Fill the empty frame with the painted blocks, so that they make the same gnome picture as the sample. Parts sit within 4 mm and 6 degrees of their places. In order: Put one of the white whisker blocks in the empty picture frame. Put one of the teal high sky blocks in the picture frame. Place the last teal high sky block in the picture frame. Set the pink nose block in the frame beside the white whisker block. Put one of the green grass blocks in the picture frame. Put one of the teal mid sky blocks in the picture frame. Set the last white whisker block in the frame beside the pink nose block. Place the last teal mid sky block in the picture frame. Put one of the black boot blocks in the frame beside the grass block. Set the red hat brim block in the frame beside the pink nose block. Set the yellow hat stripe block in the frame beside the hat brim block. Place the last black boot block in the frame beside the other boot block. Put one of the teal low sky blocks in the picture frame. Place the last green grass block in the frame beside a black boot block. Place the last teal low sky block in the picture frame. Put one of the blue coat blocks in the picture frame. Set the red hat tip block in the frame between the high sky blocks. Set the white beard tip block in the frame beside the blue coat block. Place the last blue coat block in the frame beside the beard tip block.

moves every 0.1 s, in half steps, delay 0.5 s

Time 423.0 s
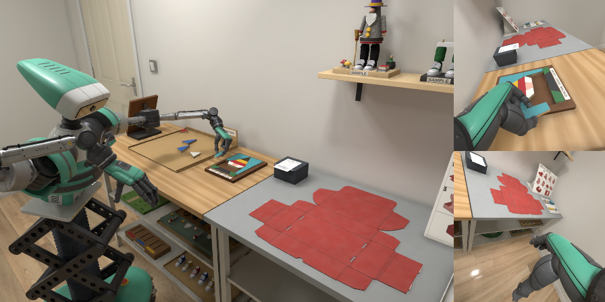C523 R430623461499600500600501492096t515488623i521606624m504606625r487607622l472604602e332578420 L489664635474591468423500564009t515471624i515438625m507455562r490457556l478458551e405620650

hold
L500500500
L504504498503498501500
L505506497504496500500
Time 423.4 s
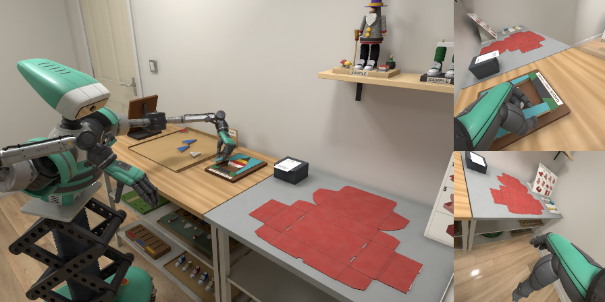C523 R429624461499600500600501492096t515488623i521606624m504606625r487607622l472604602e332578420 L489665630470591473433500574009t515471624i515438625m507455562r490457556l478458551e409621646

L505508497
L503508501
L500510500
L498510501
L498512501
